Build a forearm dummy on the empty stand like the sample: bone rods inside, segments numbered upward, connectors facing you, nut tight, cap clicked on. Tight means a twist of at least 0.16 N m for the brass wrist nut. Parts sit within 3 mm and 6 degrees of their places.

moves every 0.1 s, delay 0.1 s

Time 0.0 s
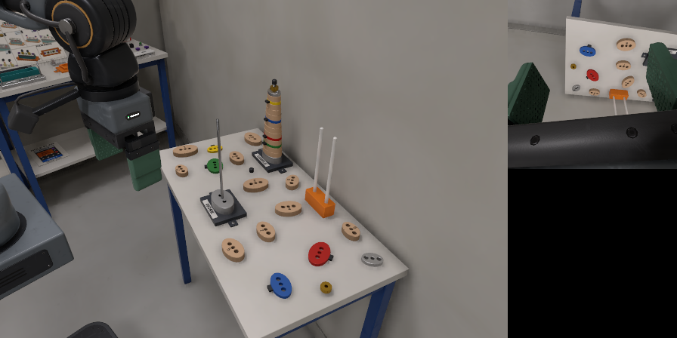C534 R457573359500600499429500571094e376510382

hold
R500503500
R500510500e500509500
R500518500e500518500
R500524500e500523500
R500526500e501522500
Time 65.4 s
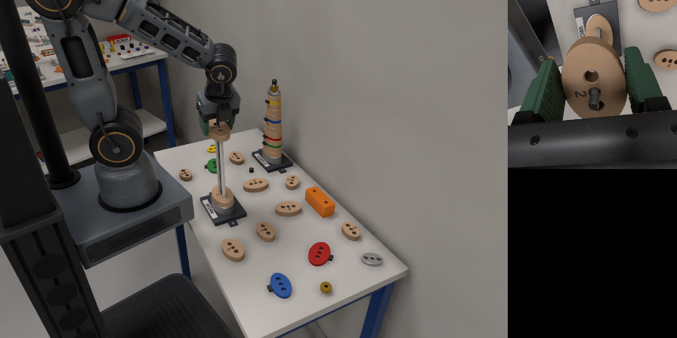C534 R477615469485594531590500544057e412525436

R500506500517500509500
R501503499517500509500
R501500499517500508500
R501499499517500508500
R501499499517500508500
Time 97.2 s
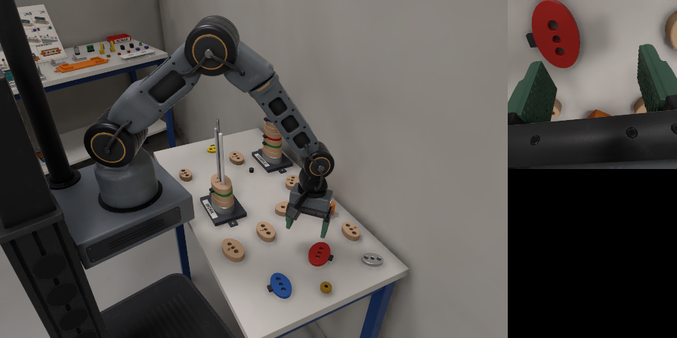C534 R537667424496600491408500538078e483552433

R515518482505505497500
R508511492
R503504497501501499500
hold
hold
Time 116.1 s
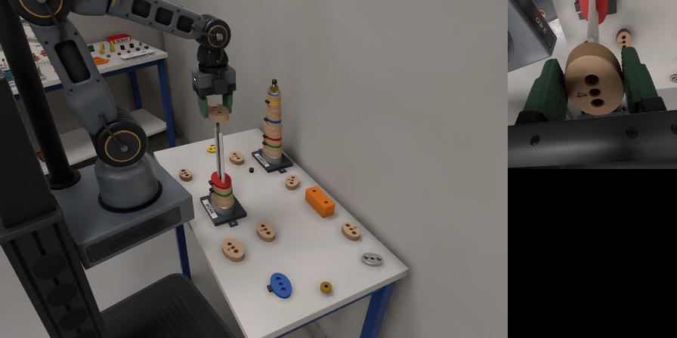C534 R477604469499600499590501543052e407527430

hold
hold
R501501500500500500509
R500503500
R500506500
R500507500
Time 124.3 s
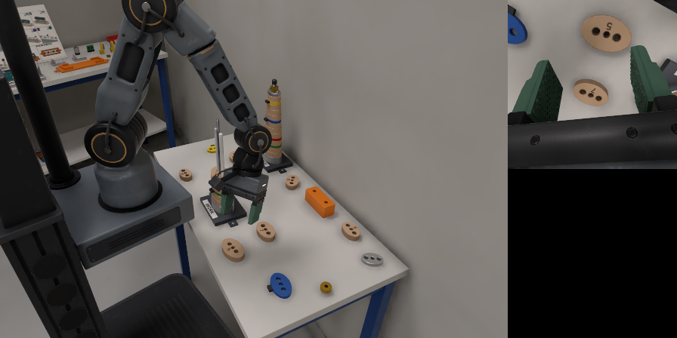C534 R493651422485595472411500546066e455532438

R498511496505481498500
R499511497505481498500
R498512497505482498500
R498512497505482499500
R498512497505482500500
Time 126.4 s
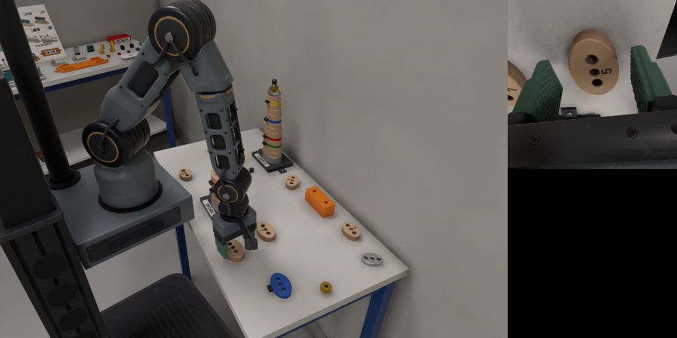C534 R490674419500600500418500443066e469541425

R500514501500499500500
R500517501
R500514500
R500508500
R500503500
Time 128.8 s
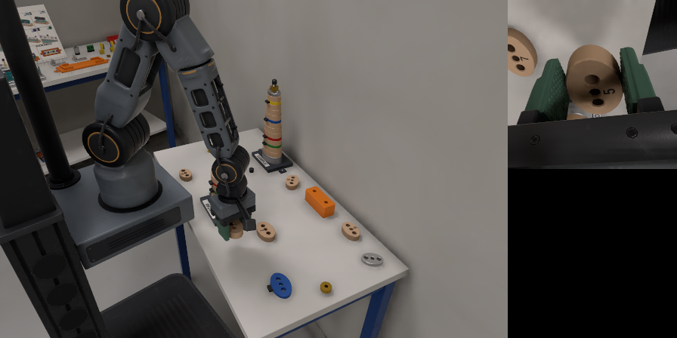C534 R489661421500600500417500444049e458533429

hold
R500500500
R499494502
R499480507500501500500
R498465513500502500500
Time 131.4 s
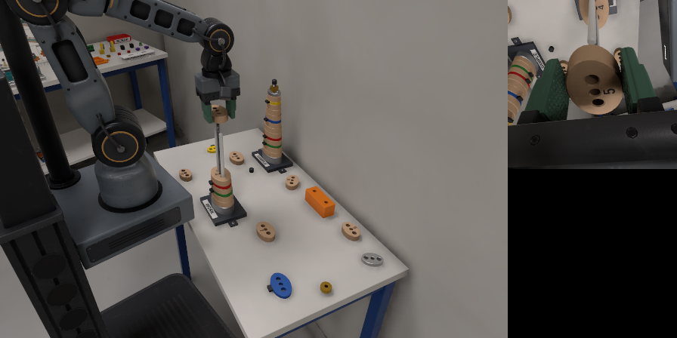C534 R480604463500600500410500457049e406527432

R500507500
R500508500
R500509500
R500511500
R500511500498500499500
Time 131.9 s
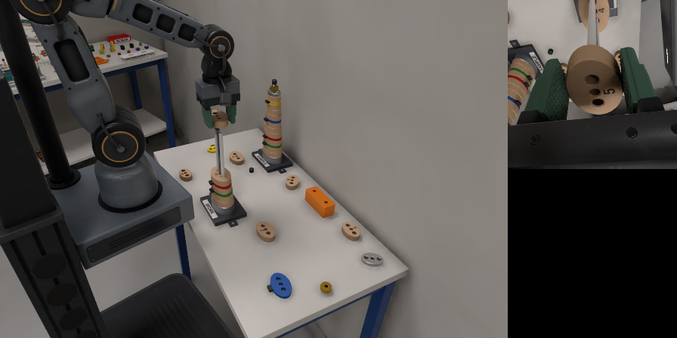C534 R480608463500600500410500457050e407527432

R500509500494500497500
R500507499491500495500
R500506499487501494500
R500507499484501493500
R500508499483500492500
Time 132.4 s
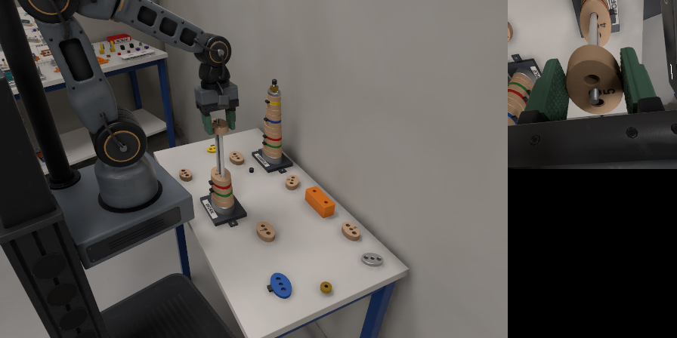C534 R480613463506599487410500457050e410526432

R500509499483500492500
R500509499483500492500
R500508500483500492500
R499504500483500492500
R499502500483500492500
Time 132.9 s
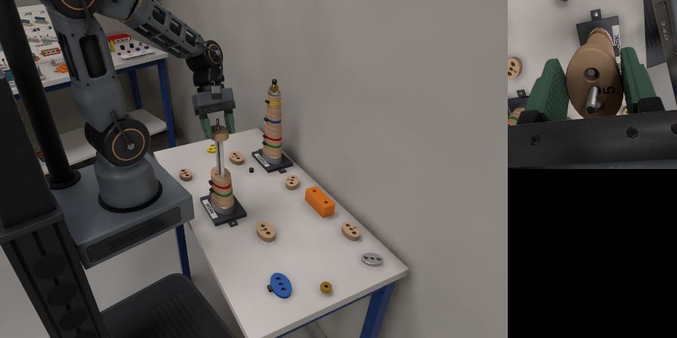C534 R480617463520588458410500457050e419525435

R499500500483500492500
R499499501483500493500
R499499501483500492500
R499499501483500492500
R499503501484500493500
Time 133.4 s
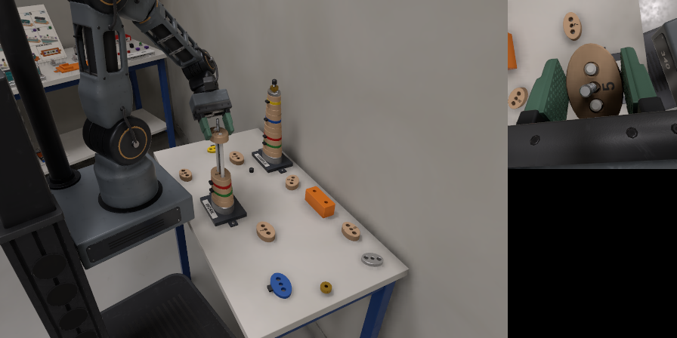C534 R480617463532568434410500457050e427525445

R499510501486501494500
R499527501492501496500
R499542501497500499500
R499547501
R500544501
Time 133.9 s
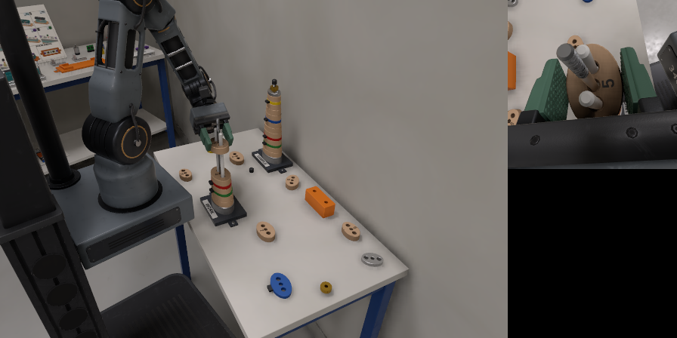C534 R480627463538550422410501457050e437530463

R500534501
R500525501
R499517501
R499512501
R500506501
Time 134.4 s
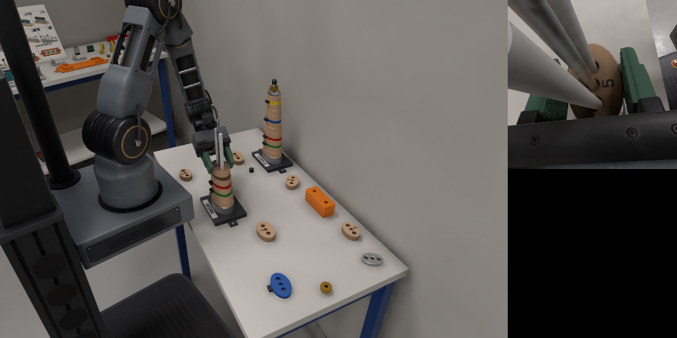C534 R479643463537550422410500457050e446538477

hold
hold
hold
R500501500500500500514
hold
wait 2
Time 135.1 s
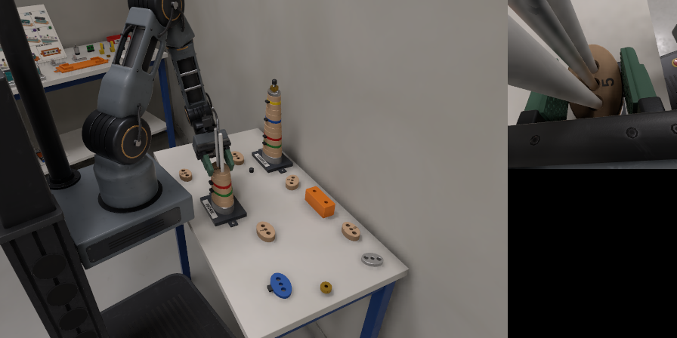C534 R479645463537550422410500457050e446539478

hold
hold
R499498502501500500500
R496492510504500502500
R492486520507500504500
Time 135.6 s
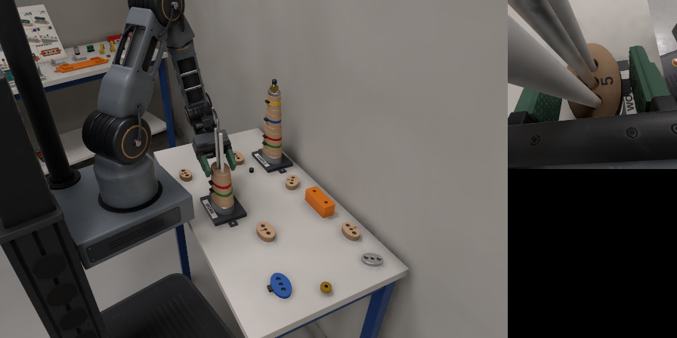C534 R479645464537551422410500457064e446539478

R490482533511500505500
R490483542514500506500
R493490549516500508500
R498500551517500509500
R504511550517500509500
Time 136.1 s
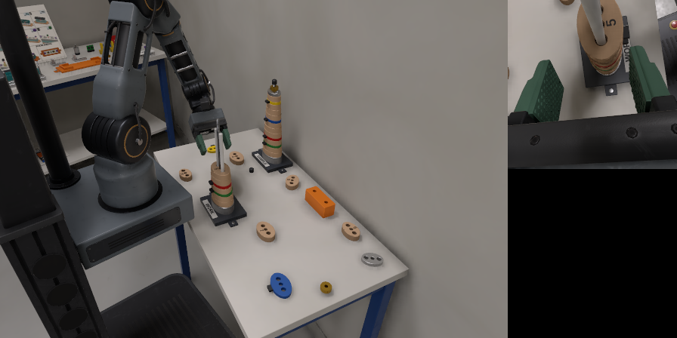C534 R475638481532569435410500457064e438533470

R508518547517500508500
R511524543517500508500
R513527541518500508500
R514528540518500508500
R515528540518500508500
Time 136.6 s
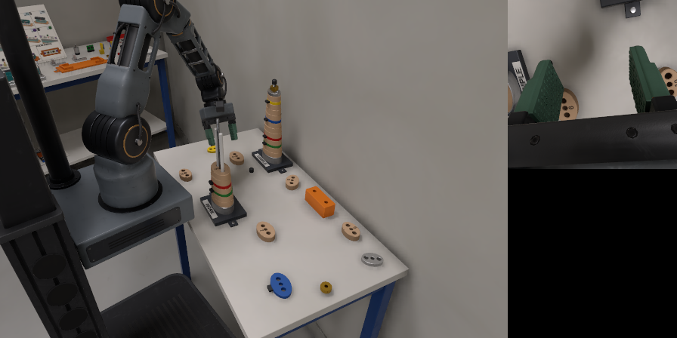C534 R479647505520589459410500457064e443537477

R516530540518500509500
R516533539518500509500
R514537535517500508500
R511539528515500506500
R507534518511500504500
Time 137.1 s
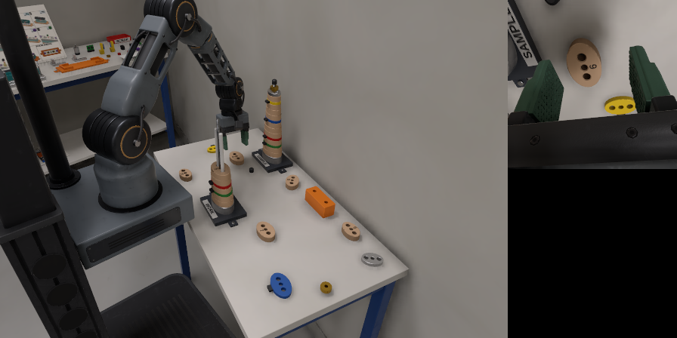C534 R486663526505599488410499457064e454548486

R504525510508500503500
R501514504
hold
hold
hold
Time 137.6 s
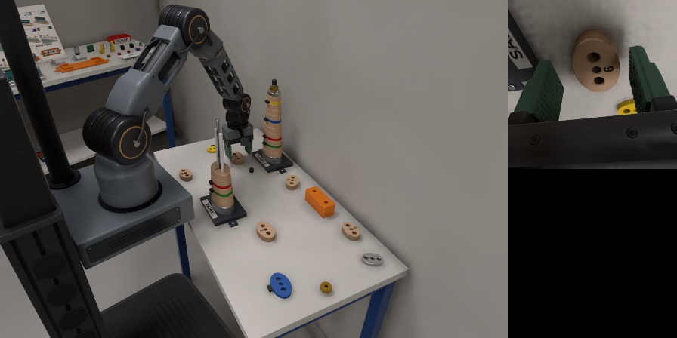C534 R488674531500600500410500456064e459555490

R500509499
R499517499500499500500
R499519499
R500514500
R500507500
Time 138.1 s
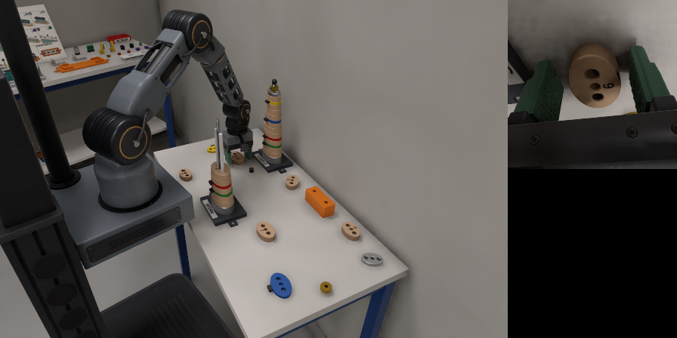C534 R487680531500600500410500456064e460558492

R500503500
hold
hold
R500500500500500500478
hold
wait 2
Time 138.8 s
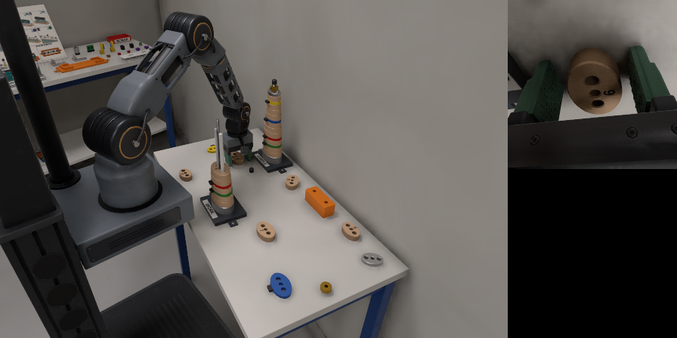C534 R487681531501600500410500456064e461560492

hold
hold
R500498500
R500490500
R500480499
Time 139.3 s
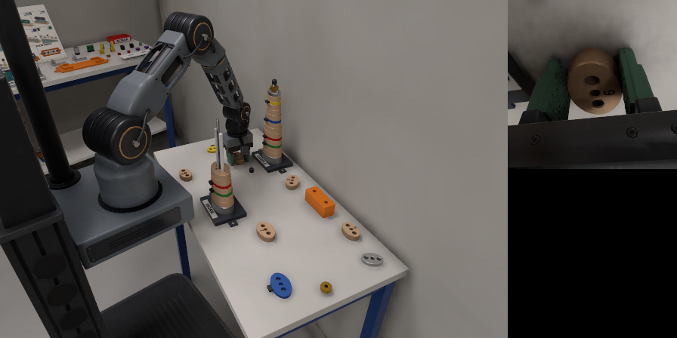C534 R487681531500600500410500456047e461560492

R499470493
R499465487
R499466483
R498472485
R498484491
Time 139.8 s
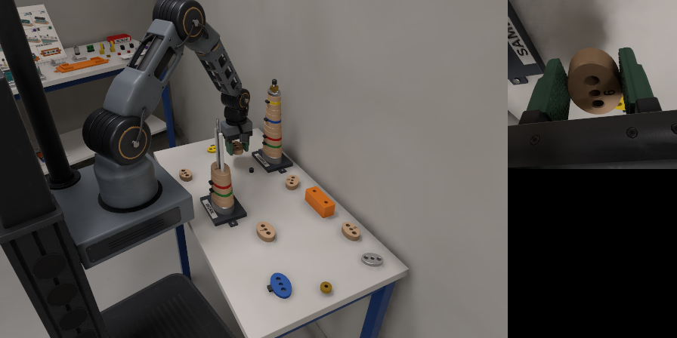C534 R487667526501600500410501456047e456549484

R499494496
hold
R501500500
R500498499
R499486492
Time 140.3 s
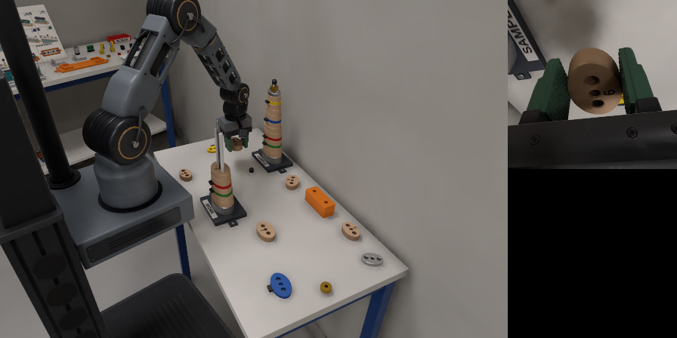C534 R487662524501600500410500456047e455545481

R498472483
R497460475
R496454471500500501500
R496452469
R496451468
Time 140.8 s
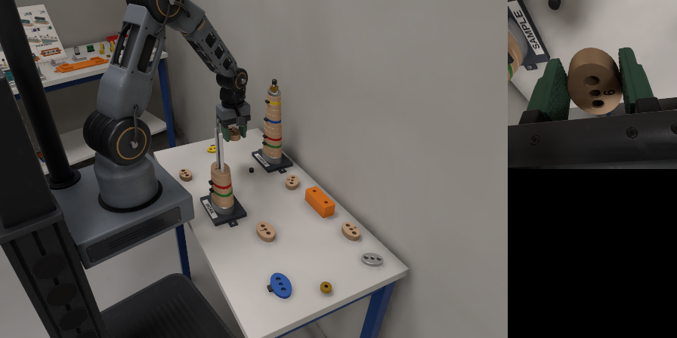C534 R485644513500600501410500456047e448535469

R495452468
R495452467
R495453466
R495454465
R495455464
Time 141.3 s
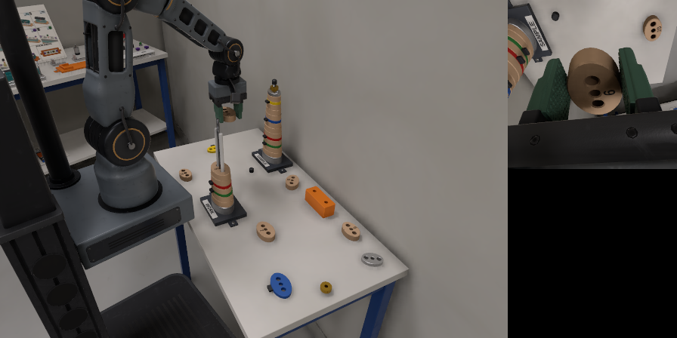C534 R483619496500600501410500456047e432526447

R495456462
R496461458
R496468454
R496483452
R497500456
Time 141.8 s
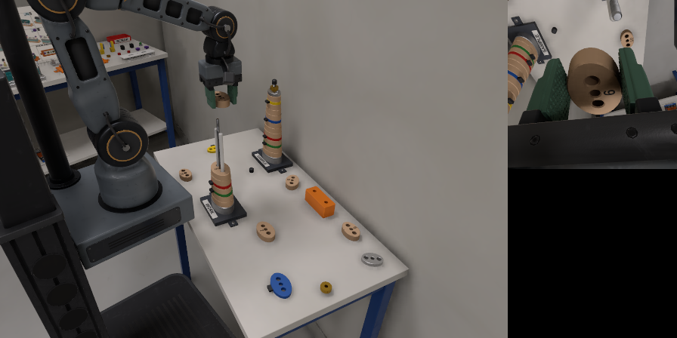C534 R481600474500600501410500456047e412526432

R499512469
R500516485
R501511495
R501504499
hold
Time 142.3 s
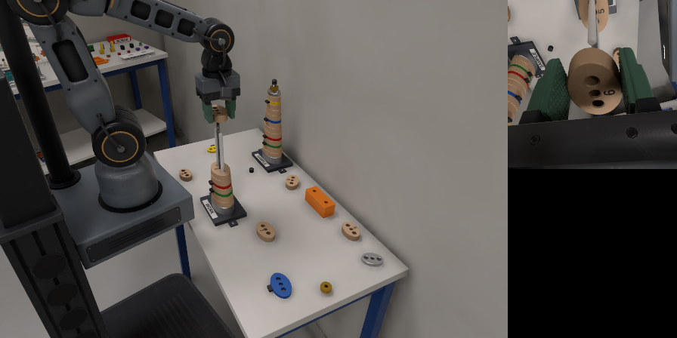C534 R480604463500600500410500456047e406527432

R500500500
R500500500500501500509
R500502500
R500503500500501500500
R500505500
R499507499
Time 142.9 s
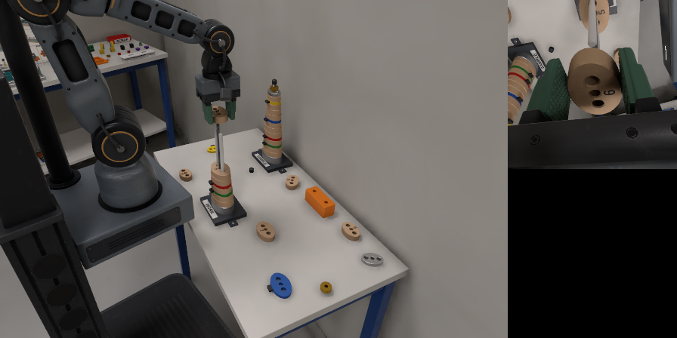C534 R480605463500600500410500457047e406527432

R500509500
R500510500
R500511500499500499500
R500511500497500498500
R500508500493500496500
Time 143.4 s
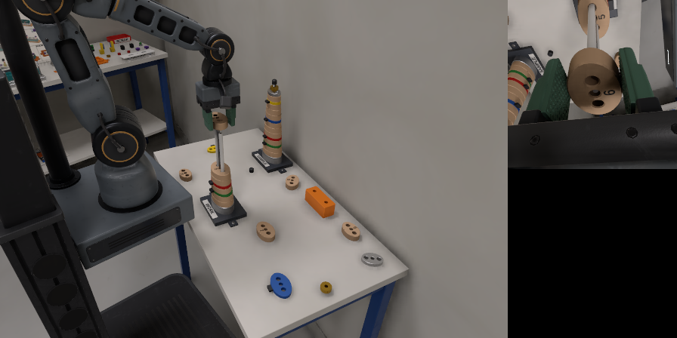C534 R480610463500600499410500457048e408526432

R501507499489500494500
R500507499485500493500
R500508499483500493500
R500508499482500492500
R500508499482500491500
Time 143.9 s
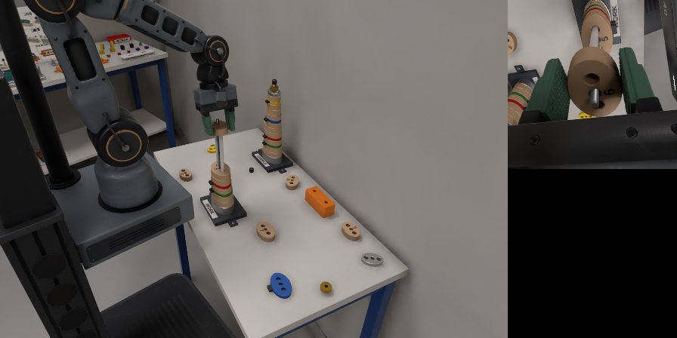C534 R480614463510597478410500457048e412526432

R500507499482500492500
R500506500482501492500
R500503500482501492500
R499501500482500491500
R499499501482500492500
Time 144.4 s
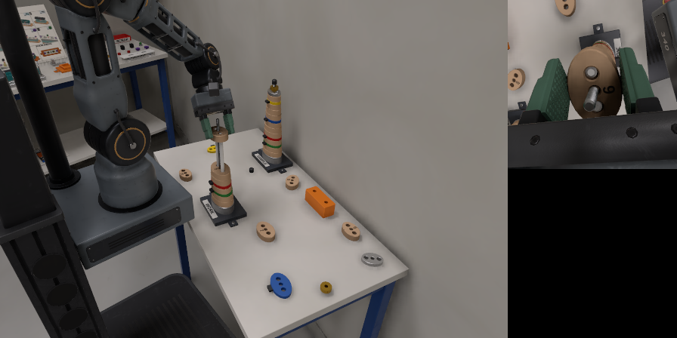C534 R480617463524582448409500458048e422525438

R499498501482500492500
R499498501482500492500
R499501501483500492500
R499513501486500494500
R499527501491500496500
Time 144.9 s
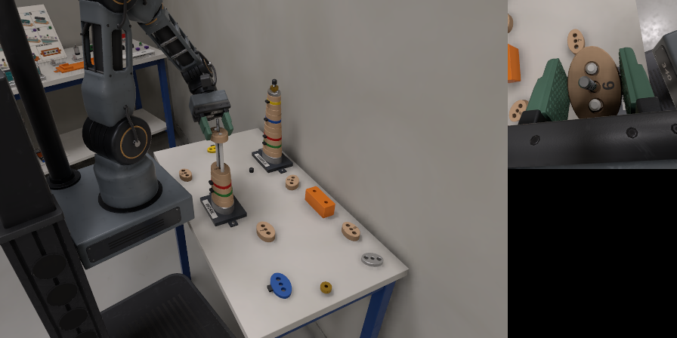C534 R480617463536557426410501457048e431526451

R499538501
R499543500499500500500
R499538500
R499529500
R500519500
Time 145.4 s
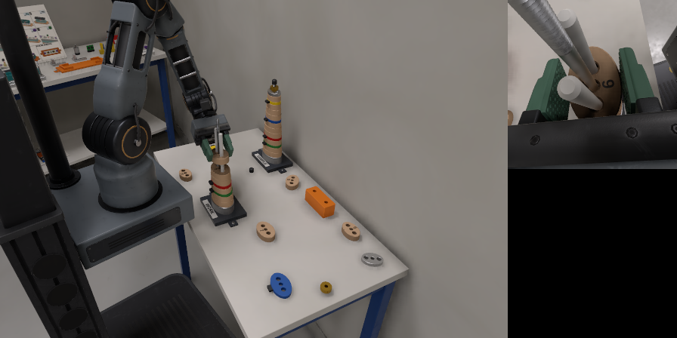C534 R480634463538548421410500457048e441533470

R500514500
hold
hold
hold
hold
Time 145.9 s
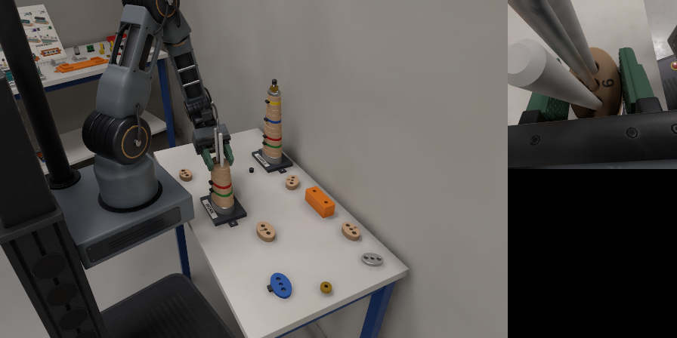C534 R480640463538549422410500457048e444537475

R500500500500501500524
hold
hold
hold
hold
hold
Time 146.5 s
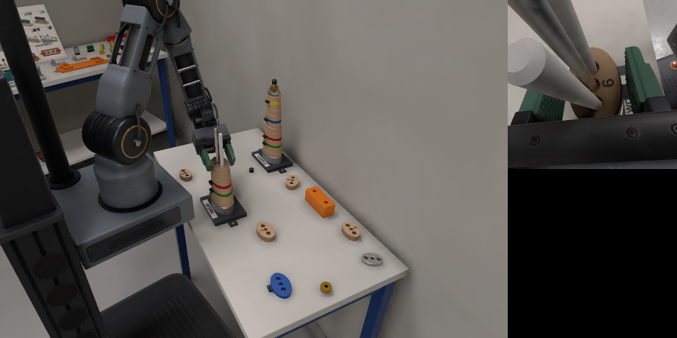C534 R479640463537549421409500458062e445537475

hold
hold
R498496505501500501500
R494487512504500502500
R492474517508500503500
R493461515512501505500
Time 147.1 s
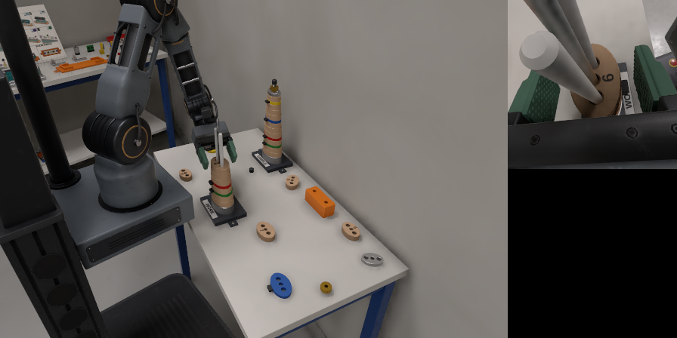C534 R478638465536552422409500458072e442535473

R499455504514501507500
R507455489515501507500
R515460474516502507500
R521468465517502508500
R524482459517502508500
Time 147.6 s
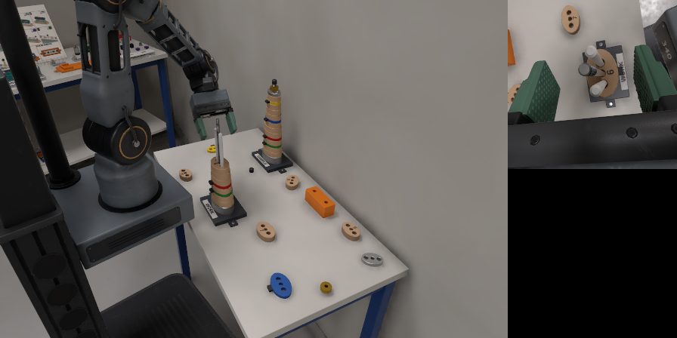C534 R480616464528573438409500459072e426525443

R526497457517501507500
R527512458517501507500
R525525461517502507500
R523535465517502506500
R520540467517502506500
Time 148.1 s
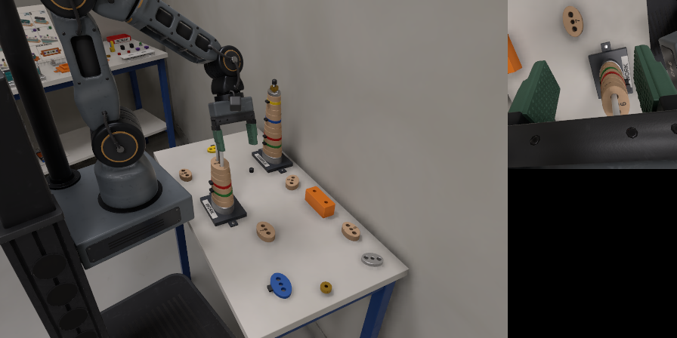C534 R493617443514592464408500462072e418525437

R519542466517502506500
R518542467516501506500
R517542465514501505500
R517541464512502504500
R517541462508502503500
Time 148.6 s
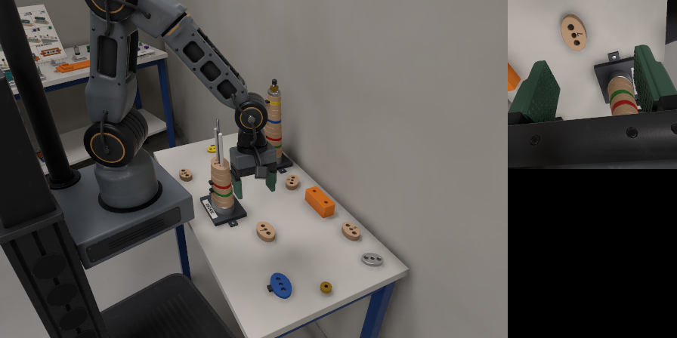C534 R503638426503600493407500464072e442527436

R517541461504502502500
R516541460
R516541460499502500500
R515539461
R514538463
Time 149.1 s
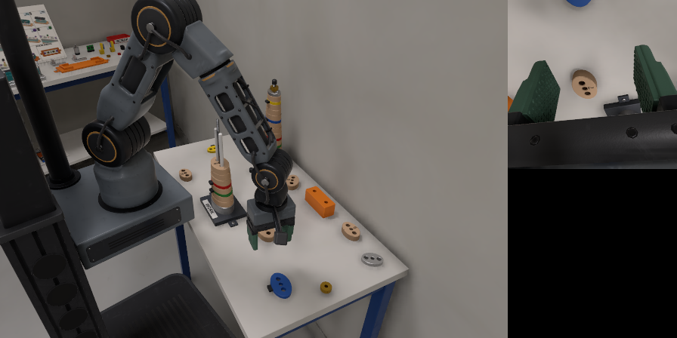C534 R512658405500600500405500467072e465539423

R512535468
R508529477
R505520487
R502510495
R500503499
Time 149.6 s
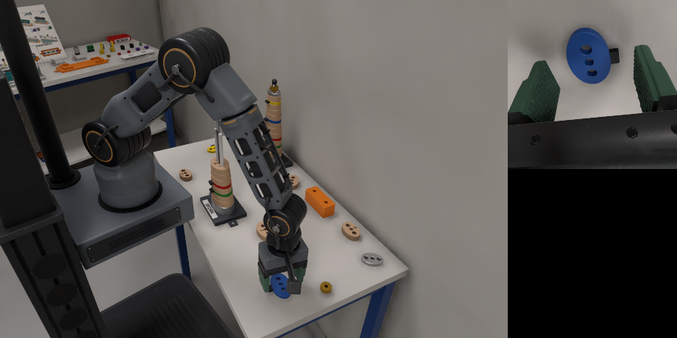C534 R517673391500600500405500468072e476552412

hold
hold
R500508501
R500516502
R500518502
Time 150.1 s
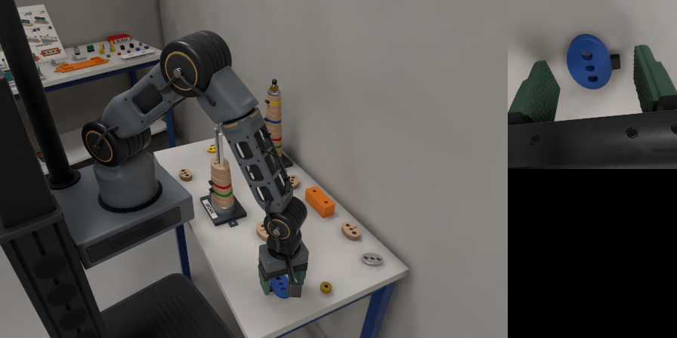C534 R517675391500600500405500468072e477553411

R500514501
R500508500
hold
hold
hold
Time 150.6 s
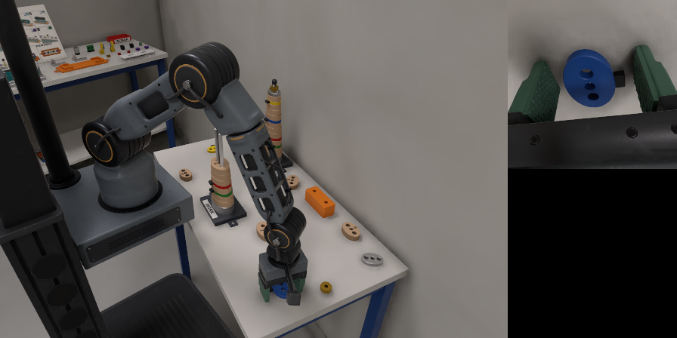C534 R517681391500600500405500468072e480557410

R500500500500499500478
hold
hold
hold
hold
hold
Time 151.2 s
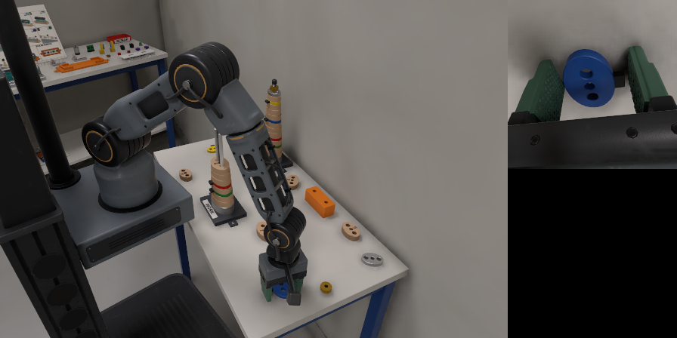C534 R517681391500600500406500467057e480557410

hold
hold
R500495500
R500485500
R498474503
R494466509
